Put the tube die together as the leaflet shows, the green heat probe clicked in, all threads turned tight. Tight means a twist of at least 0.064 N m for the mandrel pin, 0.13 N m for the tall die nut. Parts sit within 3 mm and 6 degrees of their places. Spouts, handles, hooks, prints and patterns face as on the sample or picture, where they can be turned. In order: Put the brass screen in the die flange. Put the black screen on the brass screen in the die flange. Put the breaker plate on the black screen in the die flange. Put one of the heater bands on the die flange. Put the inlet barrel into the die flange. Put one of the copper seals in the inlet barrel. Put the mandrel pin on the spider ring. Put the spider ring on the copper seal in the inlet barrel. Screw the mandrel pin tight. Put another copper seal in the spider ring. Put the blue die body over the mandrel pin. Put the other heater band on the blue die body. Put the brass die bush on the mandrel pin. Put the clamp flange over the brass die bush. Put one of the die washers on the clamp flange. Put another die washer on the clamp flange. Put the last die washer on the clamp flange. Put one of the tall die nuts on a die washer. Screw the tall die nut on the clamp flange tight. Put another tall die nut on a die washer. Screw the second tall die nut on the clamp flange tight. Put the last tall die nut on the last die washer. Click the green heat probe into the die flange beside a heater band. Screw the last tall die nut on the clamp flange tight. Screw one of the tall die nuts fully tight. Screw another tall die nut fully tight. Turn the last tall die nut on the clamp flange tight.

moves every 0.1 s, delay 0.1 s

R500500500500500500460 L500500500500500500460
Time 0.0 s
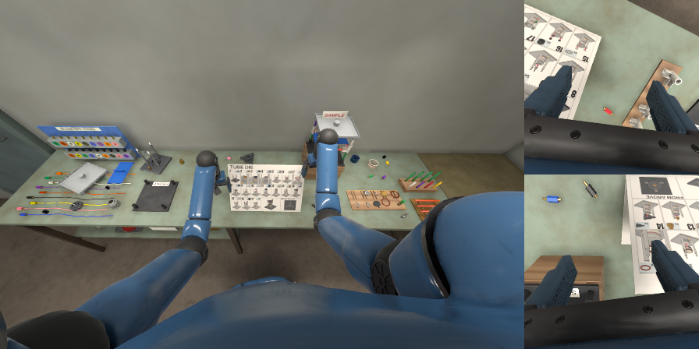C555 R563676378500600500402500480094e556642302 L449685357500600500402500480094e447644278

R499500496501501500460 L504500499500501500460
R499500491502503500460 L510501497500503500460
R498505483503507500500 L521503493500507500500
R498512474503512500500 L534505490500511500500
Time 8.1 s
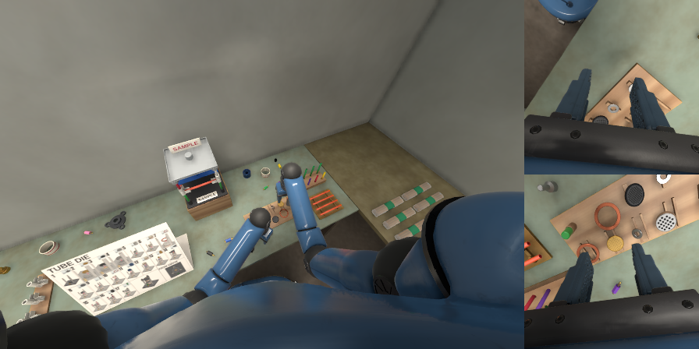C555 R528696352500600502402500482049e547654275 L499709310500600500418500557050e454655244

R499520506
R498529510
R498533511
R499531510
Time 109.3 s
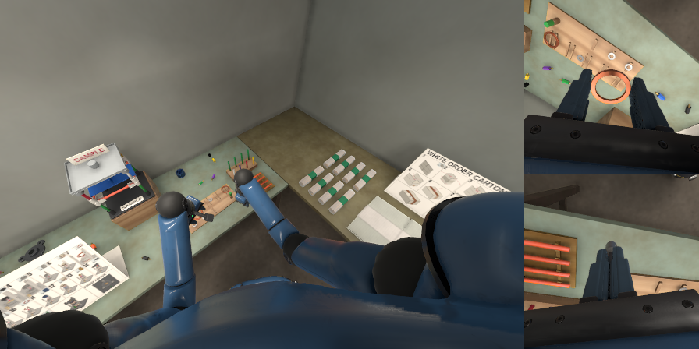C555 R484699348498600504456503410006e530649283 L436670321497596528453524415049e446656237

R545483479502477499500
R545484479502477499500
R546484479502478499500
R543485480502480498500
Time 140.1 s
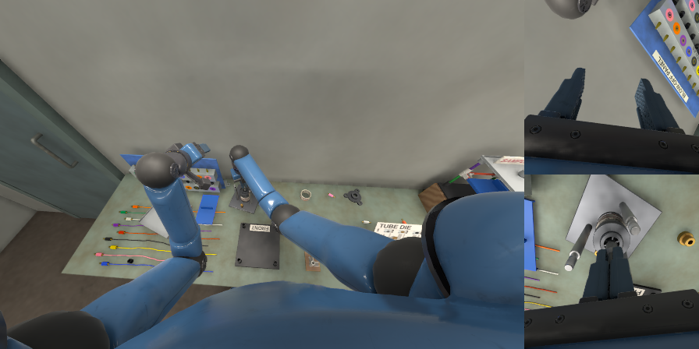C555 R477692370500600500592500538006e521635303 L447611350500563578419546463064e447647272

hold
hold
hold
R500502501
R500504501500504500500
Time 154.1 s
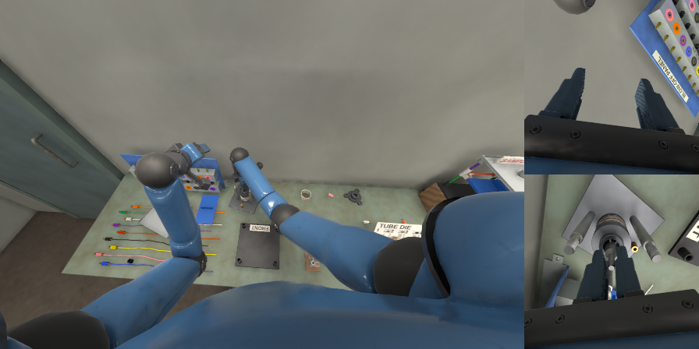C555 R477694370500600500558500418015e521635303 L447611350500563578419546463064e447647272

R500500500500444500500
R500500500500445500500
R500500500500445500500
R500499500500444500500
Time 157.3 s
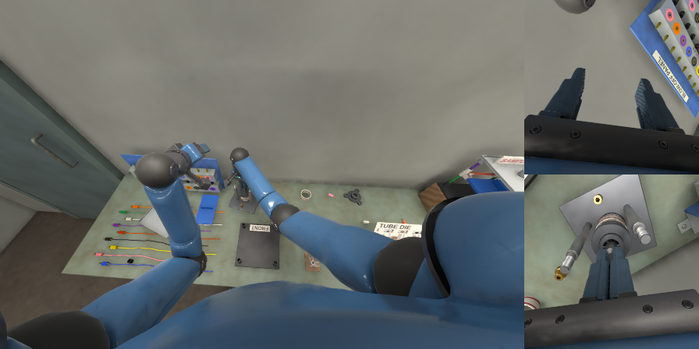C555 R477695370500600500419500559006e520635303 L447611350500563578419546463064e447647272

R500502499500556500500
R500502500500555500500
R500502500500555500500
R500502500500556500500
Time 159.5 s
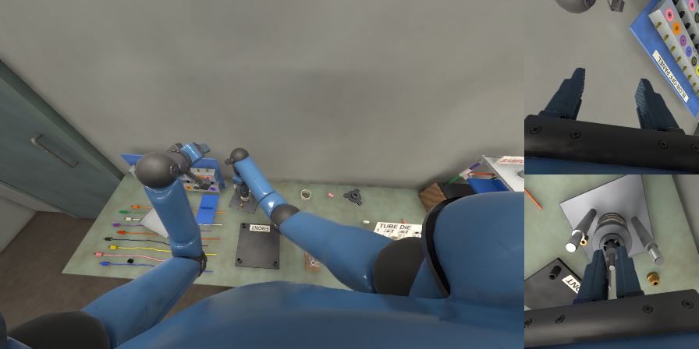C555 R477695370500600500534500594015e521635303 L447611350500563578419546463064e447647273

R500499499500442500500
R500500499500442500500
R500500500500442500500
R500500500500442500500
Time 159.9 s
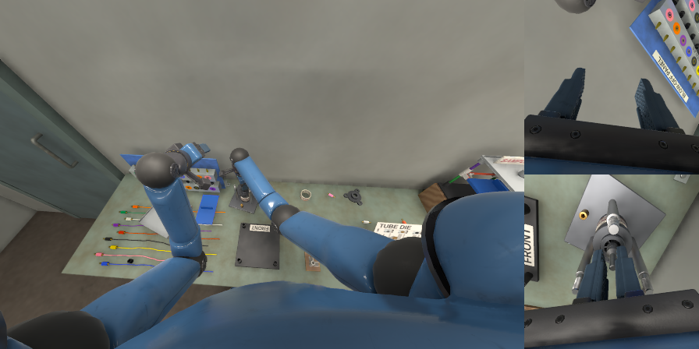C555 R477695369500600500450500586015e521635302 L447611350500563578419546463064e447647272

R500499500500442500500
R500500500500455500485
R500500500500479500500
hold
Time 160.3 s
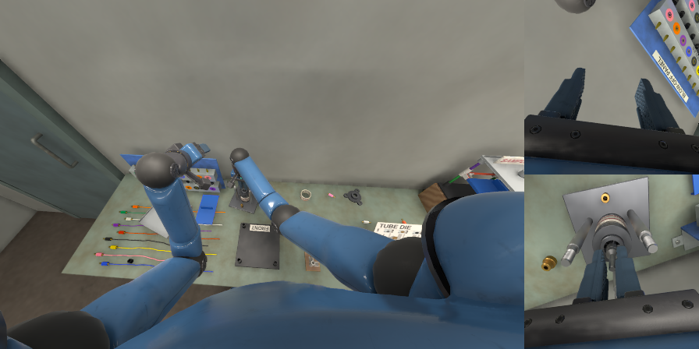C555 R477695370500600500403500524015e521635302 L447611350500563578419546463064e447647272

hold
hold
hold
hold
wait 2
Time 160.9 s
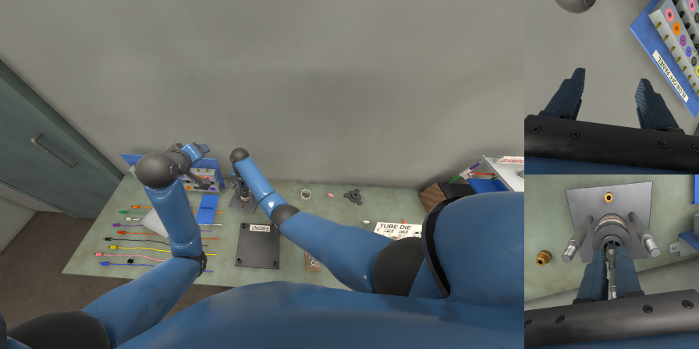C555 R477695370500600500402500520015e521635302 L447611350500563578419546463064e447647272

hold
R501501500500513500500
R501502500500536500500
R501504499500552500500
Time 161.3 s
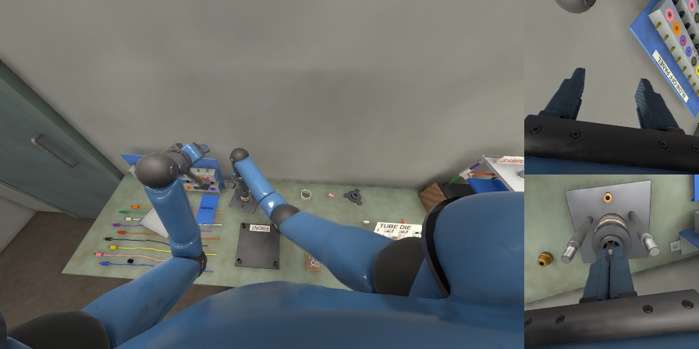C555 R477695370500600500404500527006e521635302 L447611350500563578419546463064e447647272

R500505500500558500500
R500505500500558500500
R501505499500558500500
R501505499500559500500
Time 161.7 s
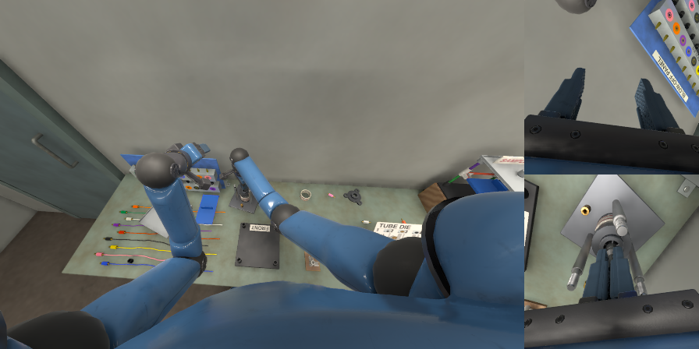C555 R477695370500600500454500589006e520635303 L447611350500563578419546463064e447647273

R500505500500559501500
R500505500500559501500
R501505499500559500500
R501505499500545500500
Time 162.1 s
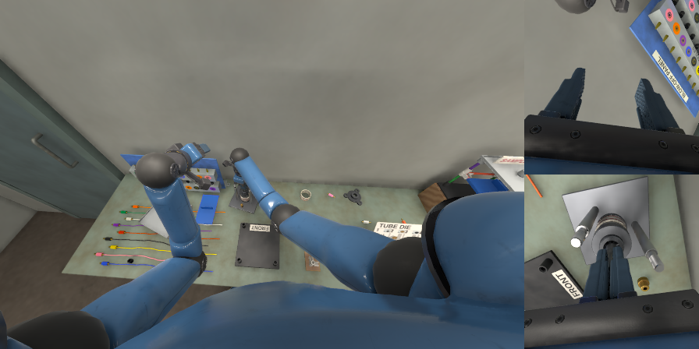C555 R477695370500600500540500592006e520635303 L447611350500563578419546463064e447647273

R500505499500522500500
hold
hold
R501505499499500500510
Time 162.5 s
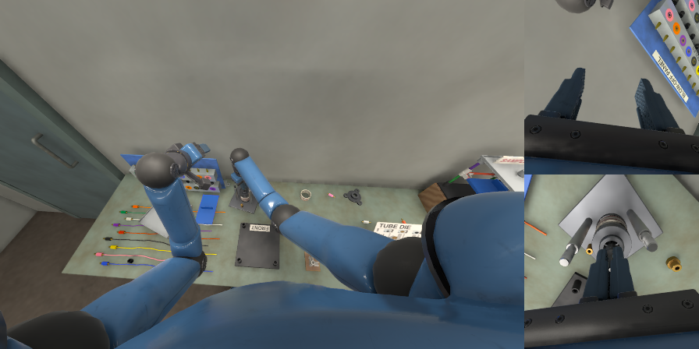C555 R477695370500600501573500568006e520635303 L447611350500563578419546463064e447647273

R501505499499500500509
hold
hold
R499499501
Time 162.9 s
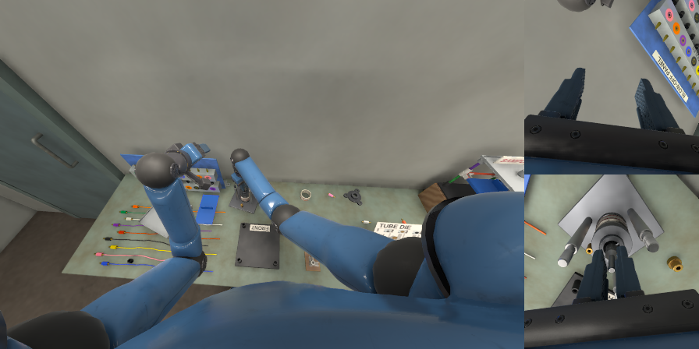C555 R477696370500600500574500568016e521635303 L447611350500563578419546463064e447647273

R500492500
R500483499501500500540
R501470499501499500540
R504460497500497500540
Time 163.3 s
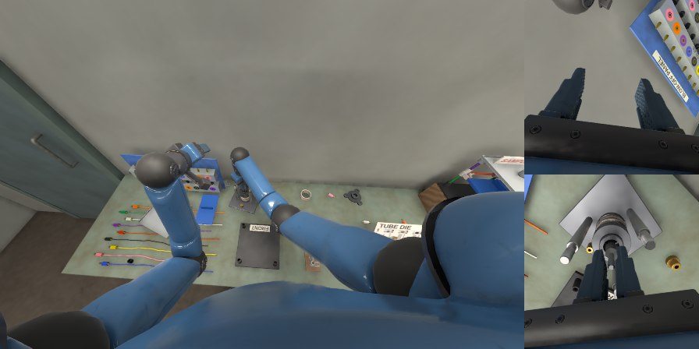C555 R477693370500600500574500568015e521636302 L447611350500563578419546463064e447647272

R518465487501487501540
R533479475503476501540
R541493469504471501532
R544502467504471501500
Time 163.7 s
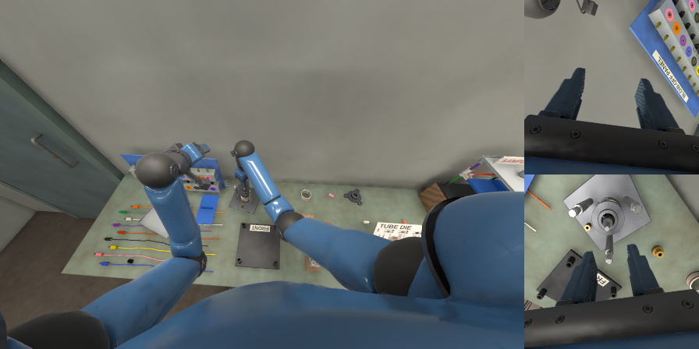C555 R485679364498600503559499581046e526641296 L447611350500563578419546463064e447647272

R544510466503472499500
R542513466503474498500
R539513468502476498500
R536511471501479498500
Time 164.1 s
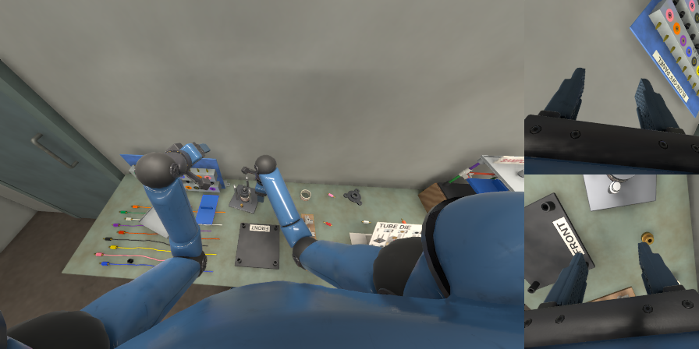C555 R503682350496600508521493598064e539652279 L447611350500563578419546463064e446647273

R527508478500485498500
R517505486500491498500
R507502494
R502501498
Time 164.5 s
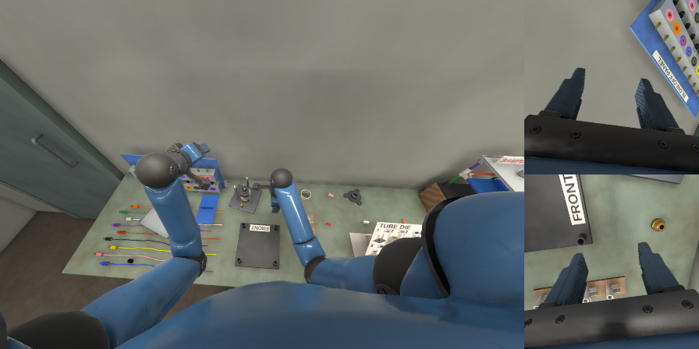C555 R515685340496600508497491600064e547655267 L447611350500563578419546463064e446647273

R500500500500500500500
hold
hold
R500500500 B494498499
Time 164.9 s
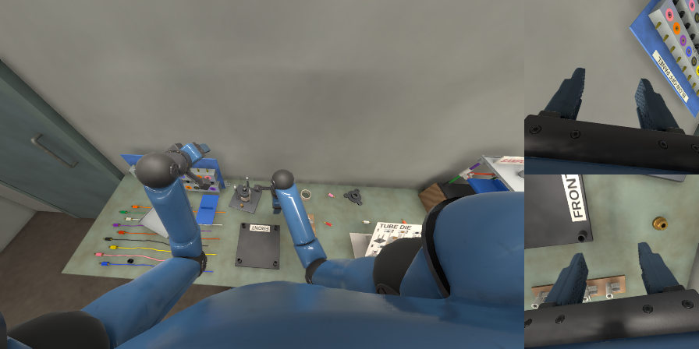C555 R516685340496600508496492600064e547655266 L447611350500563578419546463064e447647272

B484494496
B472490494
B462487492
B453484490
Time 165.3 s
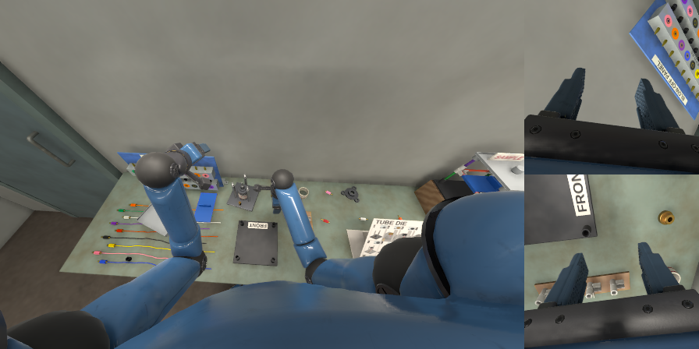C555 R517686339497600508496492600064e549655264 L447612349500563577420546463064e448647270

B447481489
B443480488
B442480487
B444481487
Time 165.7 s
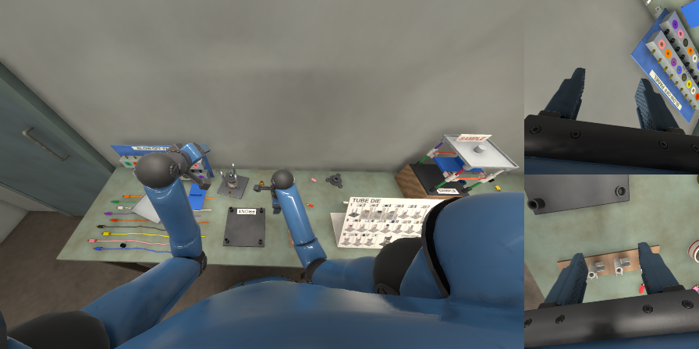C555 R516685340496600508496492600064e547655266 L447611350500563578419546463064e446647273

B447482489
B453484490
B460486491
B469489493
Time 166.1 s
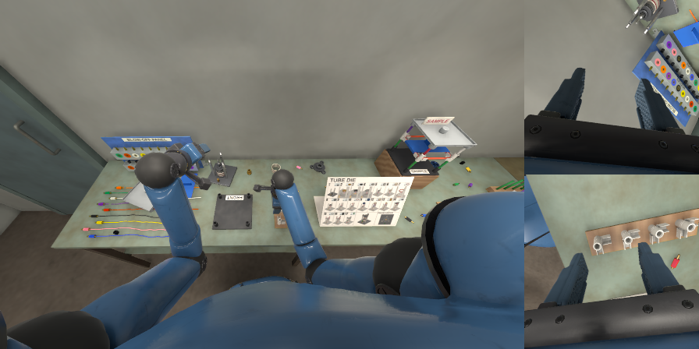C555 R516685340496600509496491600064e546655267 L447610350500563578419546463064e446647273

B480493496
B491497498
B499497498
B501492497
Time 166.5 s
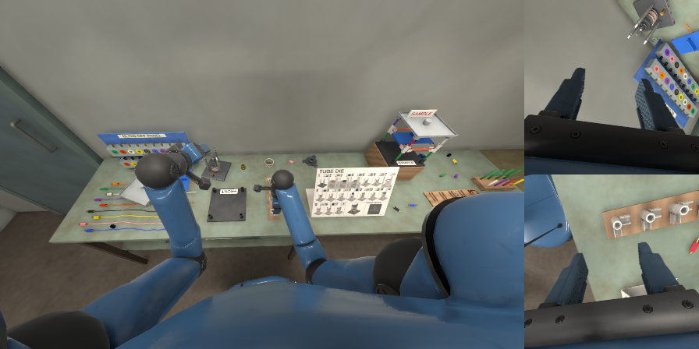C555 R516685341496600509496491600064e546655268 L447610350500563578419546463064e446647274

B500484494
B499476491
B498469488
B498463486
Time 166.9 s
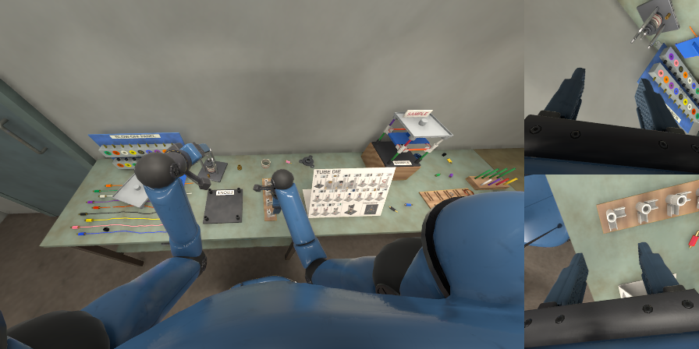C555 R517685340497600508496492600064e549655265 L448611349501563578420547463064e449647272

B498459485
B499454483
B499451481
B498447479
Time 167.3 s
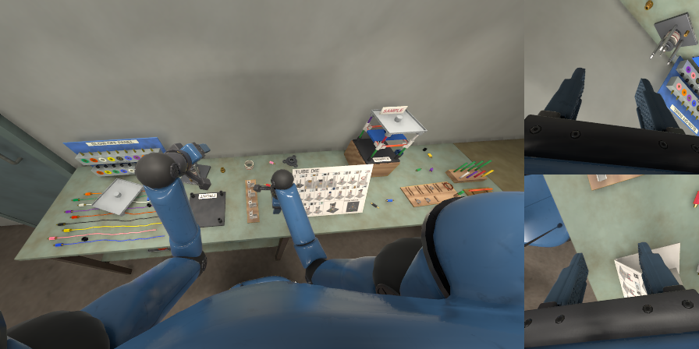C555 R516685340496600508496491600064e547655266 L447611350500563578419546463064e447647273

B498445479
B498443478
B498442477
B497442477
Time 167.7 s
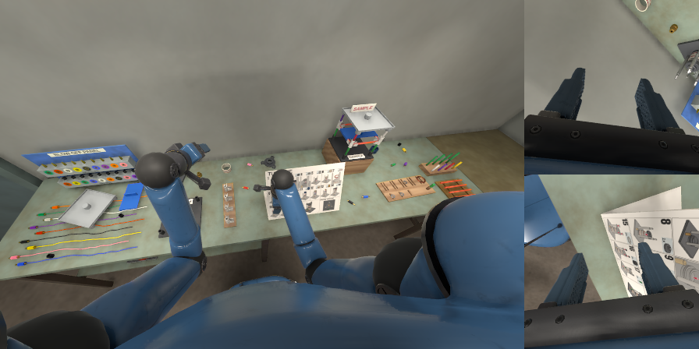C555 R516685340496600508496492600064e547655266 L447611350500563578419546463064e447647272

B498443479
B498445479
B498448480
B498452481
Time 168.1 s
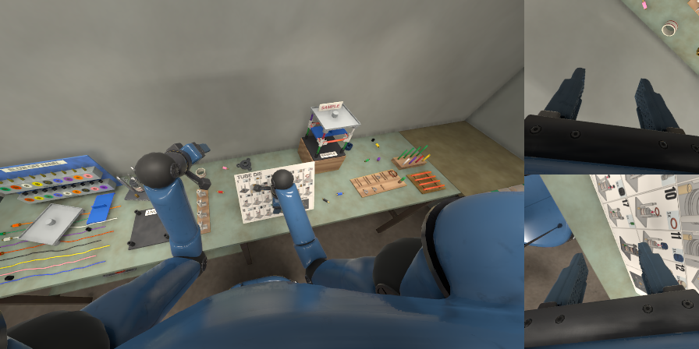C555 R516685340496600508496492600064e547655266 L447611350500563578419546463064e447647272

B499456483
B499461485
B499467487
B499473490
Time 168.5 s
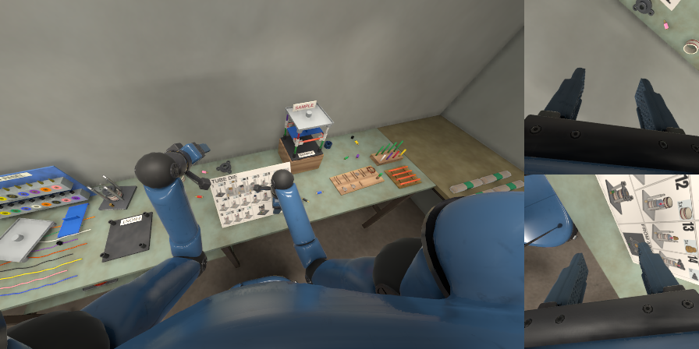C555 R516685340496600508496492600064e546655266 L447611350500563578419546463064e446647272

B500480492
B500487495
B500494497
B501497499
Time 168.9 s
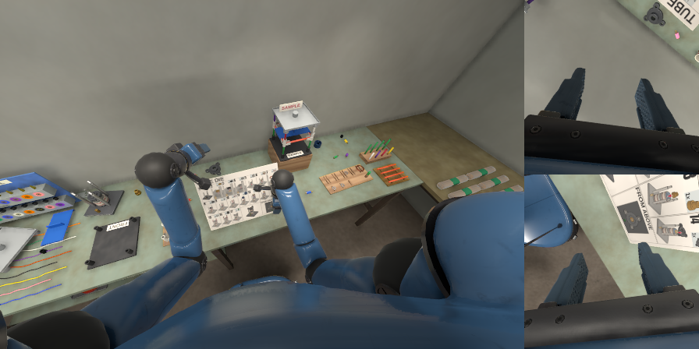C555 R516685340496600508496492600064e546655266 L447611350500563578419546463064e446647272

B504495498
B507491496
B511486494
B514481492
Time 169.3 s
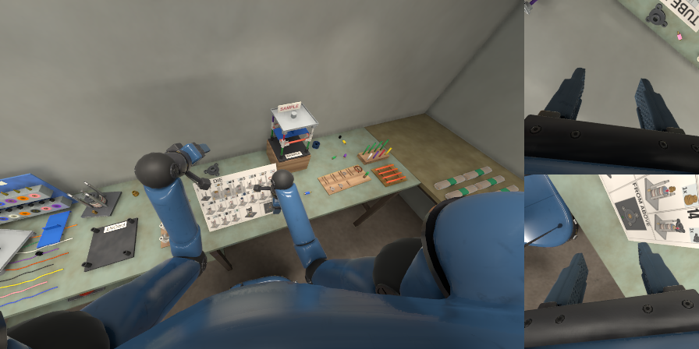C555 R517685340497600509496491600064e549655267 L447611350500563578420547463064e448647273

B518477490
B521474488
B523471487
B525468485
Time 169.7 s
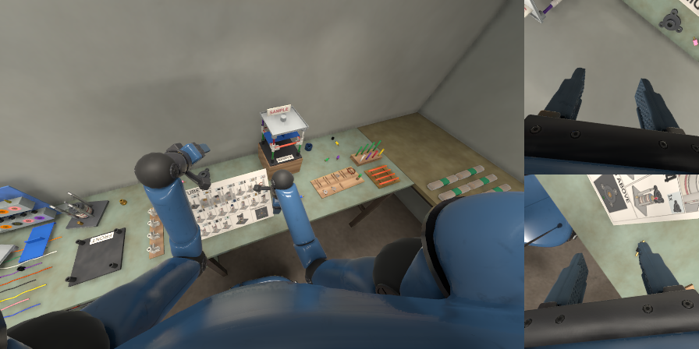C555 R516685340496600508496491600064e547655266 L447611350500563578419546463064e446647273

B528465484
B530462482
B532458481
B534456480
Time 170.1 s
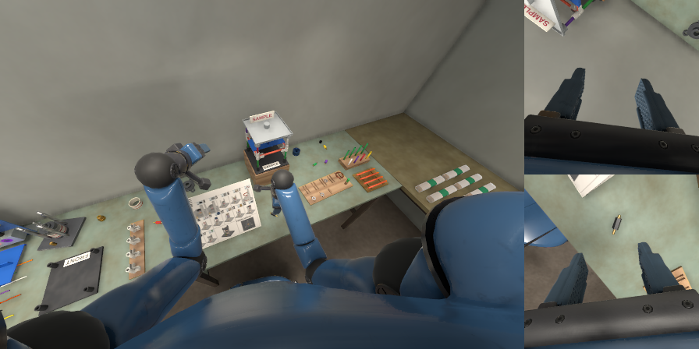C555 R516685340497600509496491600064e548655267 L447611350500563578420546463064e447647273

B535455480
B536454479
B537453478
B537452478
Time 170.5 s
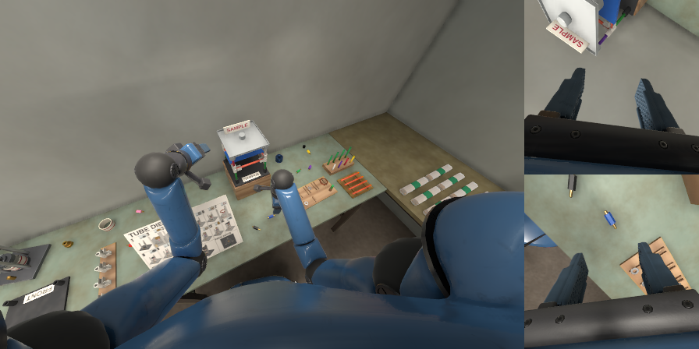C555 R516685340496600508496492600064e547655266 L447611350500563578419546463064e447647272

B537452478
B537452479
B537452479
B536453479
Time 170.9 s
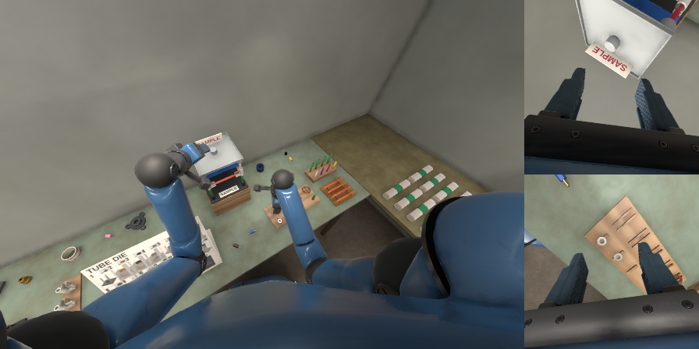C555 R516685340496600508496492600064e547655266 L447611350500563578419546463064e447647272

B535455479
B534457480
B532459481
B530461482
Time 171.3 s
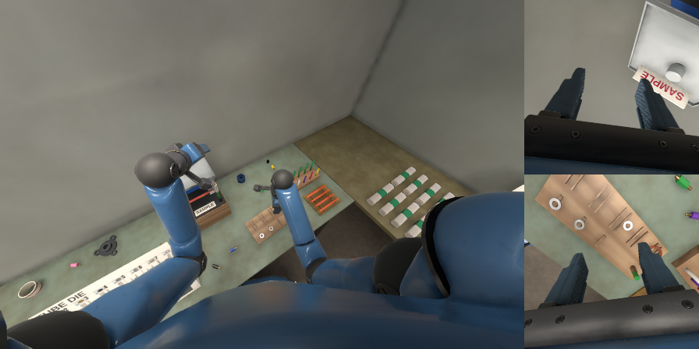C555 R516685340496600508496492600064e547655266 L447611349500563578419546463064e446647272

B528464484
B526468485
B523471487
B520475488
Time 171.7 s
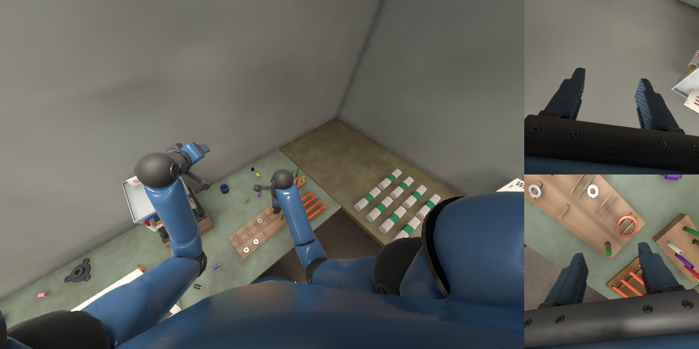C555 R516685340496600508496492600064e546655266 L447611349500563578419546463064e446647272

B517478490
B514482492
B511486494
B508491496
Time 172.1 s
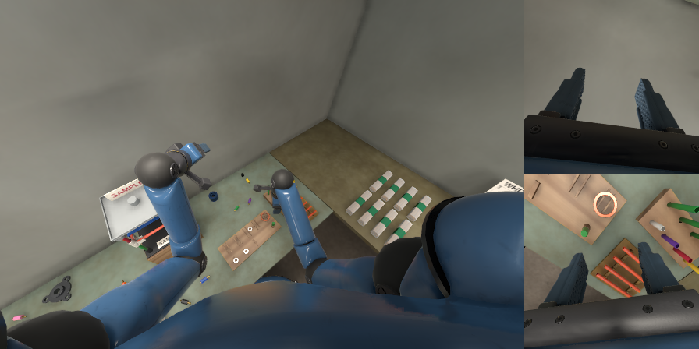C555 R516685340496600508496492600064e547655266 L447611349500563578419546463064e446647272

B504495497
hold
hold
hold
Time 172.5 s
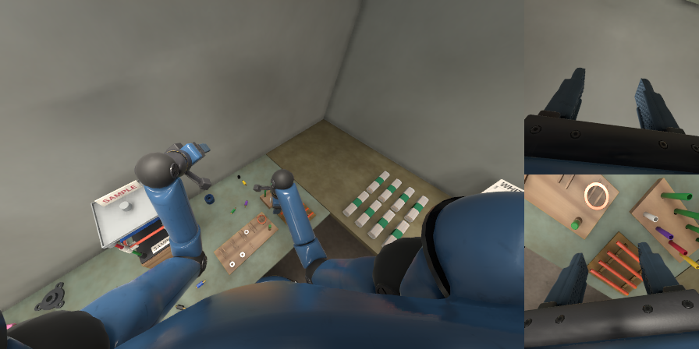C555 R516686340496600508496492600064e547655265 L447611349500563578419546463064e446647272

hold
hold
hold
R497505498499501500500
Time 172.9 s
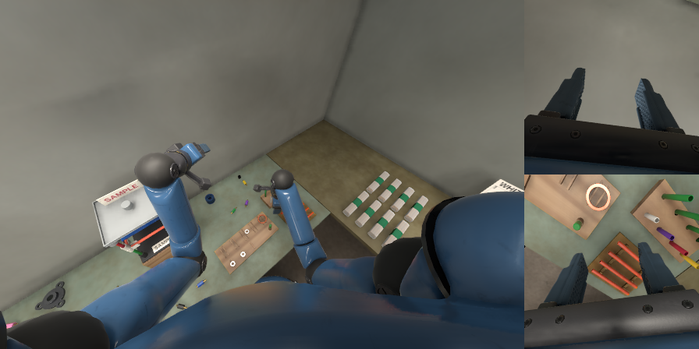C555 R516685340496600508496491600064e547655266 L447611350500563578419546463064e447647273

R492511495499502499500
R485521491498504499500
R479530490497505499500
R477538493497507498500
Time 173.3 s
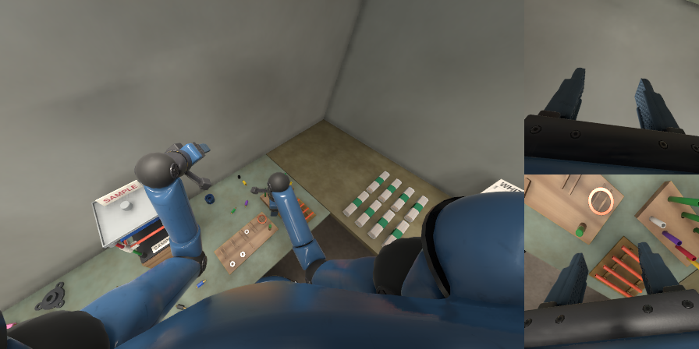C555 R513691338498600506500494600064e547655265 L447611350500563578419546463064e447647272

R477542498497508498500
R480541504497510498500
R484537509498511498500
R489526508498510499500
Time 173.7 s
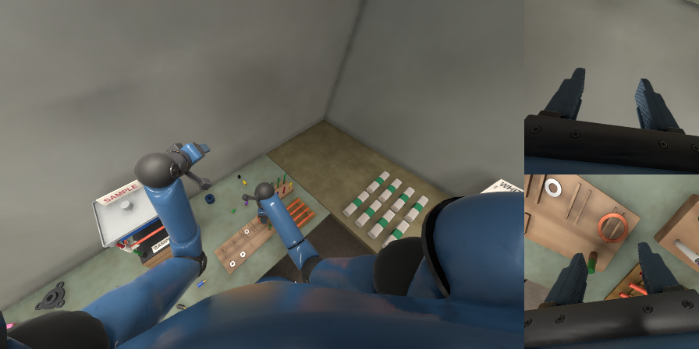C555 R503708337502600501512498599064e543655268 L447611350500563578419546463064e447647272

R493515505499507500500
R497507502
hold
hold
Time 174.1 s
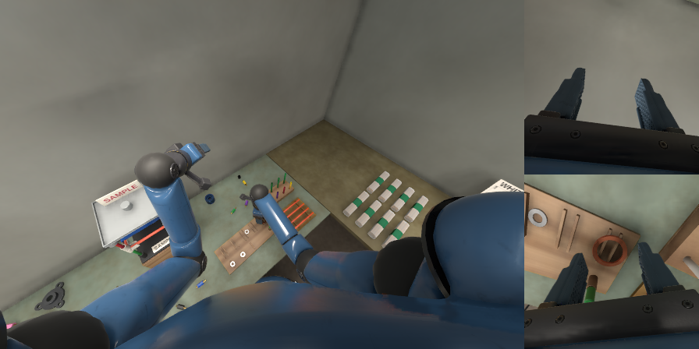C555 R500717339503600499522500597064e541654272 L447611350500563578419546463064e447647272

hold
R500503499
R499507499
R499512498
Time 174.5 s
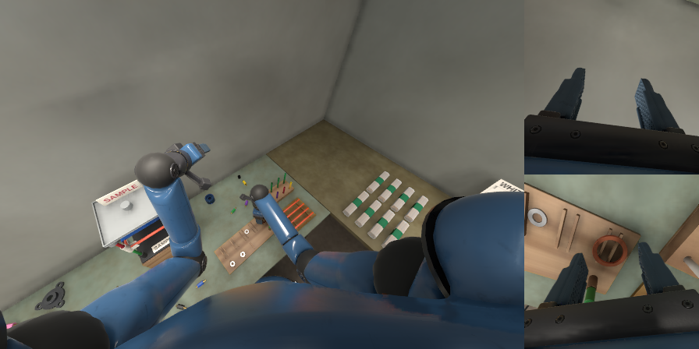C555 R499717339503600500522500598064e541654272 L447611350500563578419546463064e447647272

R499514499
R500512499
R500509500
hold
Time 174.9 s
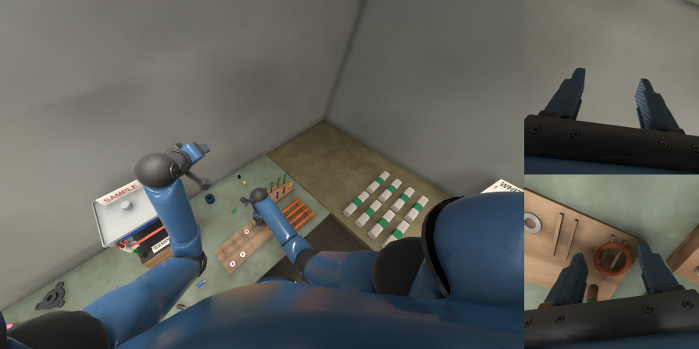C555 R499723338503600499522500598064e540654272 L447611350500563578419546463064e447647272

hold
R500500499500500500473
R500500499
hold
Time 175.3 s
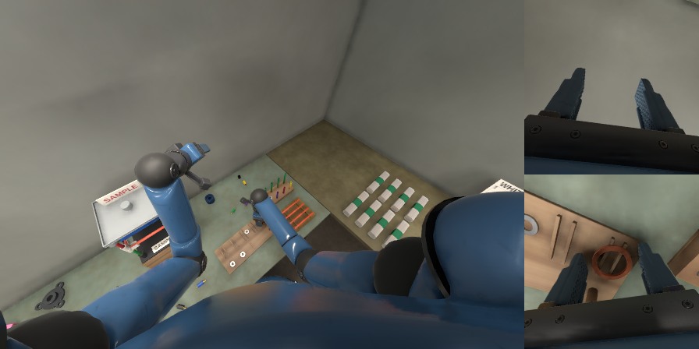C555 R499724338503600499522500598064e540654272 L447611350500563578419546463064e447647272

hold
hold
hold
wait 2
R500493500 L499506501499500500500
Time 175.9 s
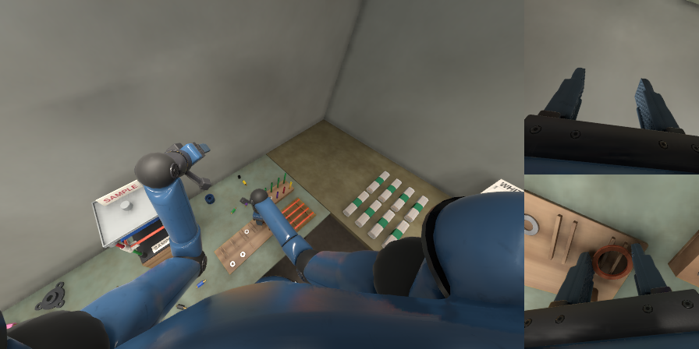C555 R499724338503600499522500598048e540654272 L447611350500563578419546463064e447647272

R500485499500499500500 L497514502497499500500
R503474494500493500500 L495525504495498501500
R506466488501486501500 L493536507494498501500
R510463482502479502500 L491544508492498501500
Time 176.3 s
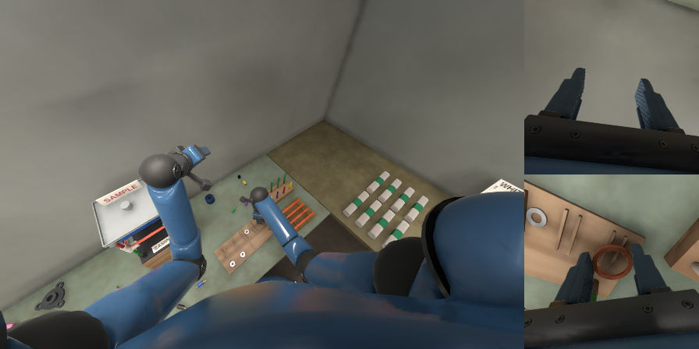C555 R500718337503600500518500598048e541654270 L446617351499566575420544460064e447649269

R513463477502473502500 L490547508491497502500
R515464474502471501500 L490549508491497502500
R516464473503470501500 L491550508491498502500
R515466474503471501500 L490549509491498502500
